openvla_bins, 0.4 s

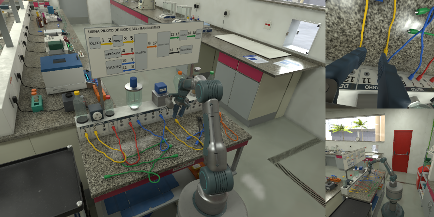R 86 52 1462, -23 82 52, -86 8 -51, 35. Base. Camera 962, 4 -83 -55

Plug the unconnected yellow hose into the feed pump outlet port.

99 160 110 137 106 119 73 128 128 128
